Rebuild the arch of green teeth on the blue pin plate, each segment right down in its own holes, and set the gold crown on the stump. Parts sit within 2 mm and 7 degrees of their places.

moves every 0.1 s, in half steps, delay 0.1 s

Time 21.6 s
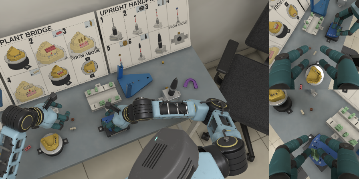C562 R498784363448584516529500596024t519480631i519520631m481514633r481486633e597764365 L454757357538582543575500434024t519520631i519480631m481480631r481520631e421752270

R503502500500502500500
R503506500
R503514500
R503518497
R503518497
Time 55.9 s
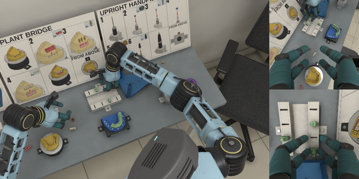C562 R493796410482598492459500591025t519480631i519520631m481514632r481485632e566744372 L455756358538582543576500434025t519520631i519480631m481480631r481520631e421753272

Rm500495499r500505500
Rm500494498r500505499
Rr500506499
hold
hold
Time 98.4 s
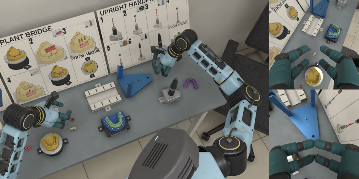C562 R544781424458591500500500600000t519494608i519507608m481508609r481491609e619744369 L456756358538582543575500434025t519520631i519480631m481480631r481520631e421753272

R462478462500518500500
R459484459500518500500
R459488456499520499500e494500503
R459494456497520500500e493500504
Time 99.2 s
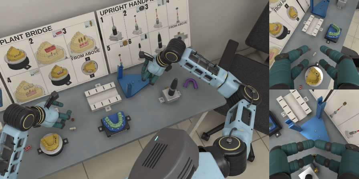C562 R532776412460591508520500598000t519494608i519507608m481508609r481491609e618744370 L455756358538582543576500434025t519520631i519480631m481480631r481520631e421753272

R458500454500522500500
R458498454500522500500
R458500454500520500500
R458498454500520500500
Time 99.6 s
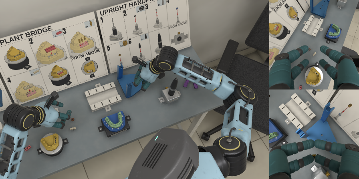C562 R525776406461591513531500595000t519494608i519507608m481508609r481491609e615745371 L455756358538582543576500434025t519520631i519480631m481480631r481520631e421753272

R458498454500520500500
R460498453500520500500
R460500453499520499500
R461500454500522500500
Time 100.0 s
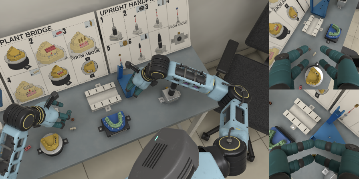C562 R519776399463591517541500591000t519494608i519507608m481508609r481491609e611747372 L455756358538582543576500434025t519520631i519480631m481480631r481520631e421753272

R459500456500522500500
R459500456500522500500
R461502454500520500500
R461506454500520500500
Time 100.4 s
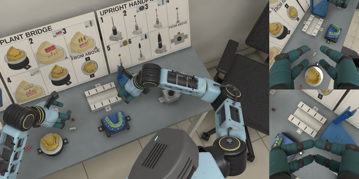C562 R513776392466592521552500586000t519494608i519507608m481508609r481491609e604749373 L455756358538582543576500434025t519520631i519480631m481480631r481520631e421753272

R461508454500520500500e452508504
R461510454500520500500
R461512454500520500500
R462514456500520500500
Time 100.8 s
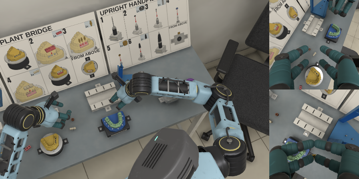C562 R506778386469592524561500580000t519494608i519507608m481508609r481491609e597751373 L455756358538582543576500434025t519520631i519480631m481480631r481520631e421753272

R462516456500520500500
R462518456500520500500
R464518457500520500500
R466518460500518500500
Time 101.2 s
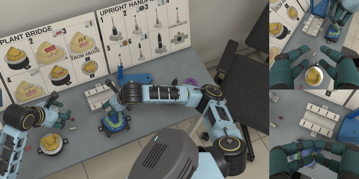C562 R500780379472592527569500573000t519494608i519507608m481508609r481491609e589753372 L455756358538582543576500434025t519520631i519480631m481480631r481520631e421753272

R470520462500516500500
R476522468500514500500
R480524472500512500500
R484522479
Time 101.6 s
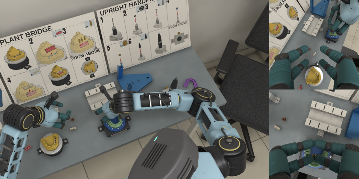C562 R495783374475592530575499566000t519494608i519507608m481508609r481491609e581755371 L455756358538582543576500434025t519520631i519480631m481480631r481520631e421753272

R488520484499506501500
R493518490
R497516494e499502499
R502512496
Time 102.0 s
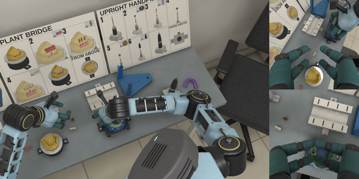C562 R493787371476592530578500563000t519494608i519507608m481508609r481491609e578757369 L455756358538582543576500434025t519520631i519480631m481480631r481520631e421753272

R503508497
hold
R501502499
hold
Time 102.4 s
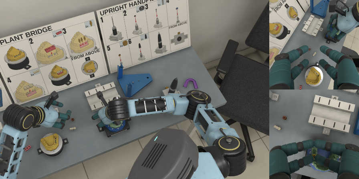C562 R493788371476592530578500563000t519494608i519507608m481508609r481491609e579757369 L455756358538582543576500434025t519520631i519480631m481480631r481520631e421753272

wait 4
R506500500
hold
hold
hold
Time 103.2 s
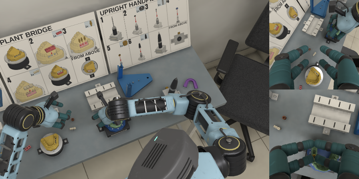C562 R493789371476592530578500563000t519494608i519507608m481508609r481491609e579757369 L455756358538582543576500434025t519520631i519480631m481480631r481520631e421753272

hold
R501500499500502500500
hold
R501502499
R501504499
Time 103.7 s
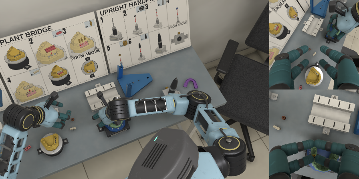C562 R493789371476592530578500562000t519494608i519507608m481508609r481491609e579757369 L455756358538582543576500434025t519520631i519480631m481480631r481520631e421753272

R501506499
R501508499
R503508500
R503506500
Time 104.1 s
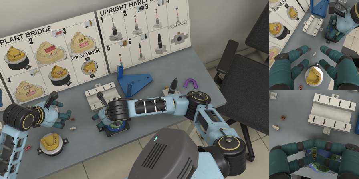C562 R493790371476592530578500562000t519494608i519507608m481508609r481491609e579758369 L455756358538582543576500434025t519520631i519480631m481480631r481520631e421753272

R503504500
hold
hold
hold
Rt500500499m500498499r500502499
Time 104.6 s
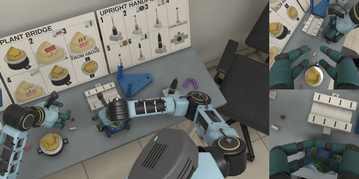C562 R493791371476592530578500562000t519494608i519507608m481508609r481491609e579758369 L455756358538582543576500434025t519520631i519480631m481480631r481520631e421753272

Rt500493504i500506504m500504503r500496503
Rt500480510i500519510m500518509r500482509
Rt500472510i500529511m500528510r500472510
Rt500476507i500525508m500525508r500475508
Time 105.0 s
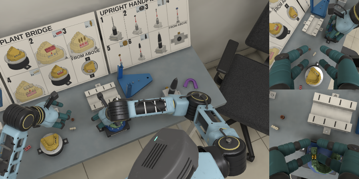C562 R493791371476592530578500562020t519481616i519517615m481517615r481483615e579758368 L455756358538582543576500434025t519520631i519480631m481480631r481520631e421753272

Rm500516503
Rr500493501
hold
hold
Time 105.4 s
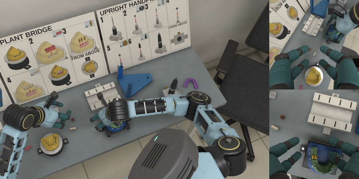C562 R493791371476592530578500562059t519462620i519537620m481537620r481463620e579758369 L455756358538582543576500434025t519520631i519480631m481480631r481520631e421753272

R501496499
R501490499
R501480499
R503468497501500501500
R510452491504500502500
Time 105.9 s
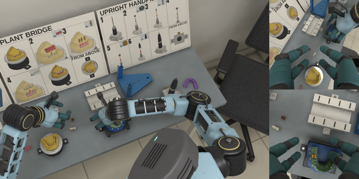C562 R493789371476592530579500562059t519462620i519538620m481538620r481462620e579758369 L455756358538582543576500434025t519520631i519480631m481480631r481520631e421753272

R518440478507500505500
R530426464510500507500e507484510
R539416451512500510500e508480512
R546410444516500512500
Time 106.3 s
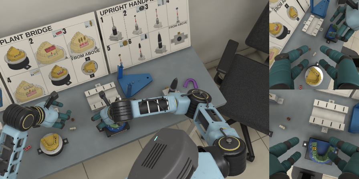C562 R495780368473590534578500562059t519462620i519538620m481538620r481462620e579756370 L455756358538582543575500434025t519520631i519480631m481480631r481520631e421753272

R549412441516500512500
R545424448515500511500
R534440458512500508500
R522462474
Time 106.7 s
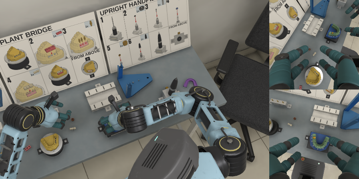C562 R502767360467585541578500562059t519462620i519538620m481538620r481462620e580753371 L455756358538582543575500434025t519520631i519480631m481480631r481520631e421753271

hold
hold
R503496497
hold
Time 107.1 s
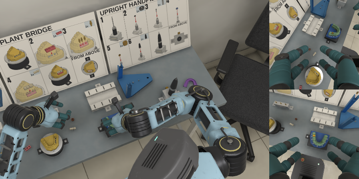C562 R503764358466584543578500562059t519462620i519538620m481538620r481462620e579752371 L455756358538582543576500434025t519520631i519480631m481480631r481520631e421753271

R503498497
hold
hold
hold
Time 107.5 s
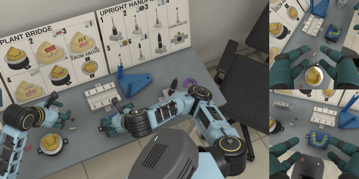C562 R504764357466584543578499562059t519462620i519538620m481538620r481462620e578752371 L455756358538582543576500434025t519520631i519480631m481480631r481520631e421753271

hold
hold
hold
hold
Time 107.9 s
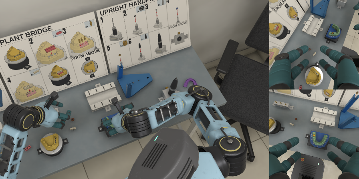C562 R504764357466584543578499562059t519462620i519538620m481538620r481462620e578752371 L455756358538582543576500434025t519520631i519480631m481480631r481520631e421753271

done
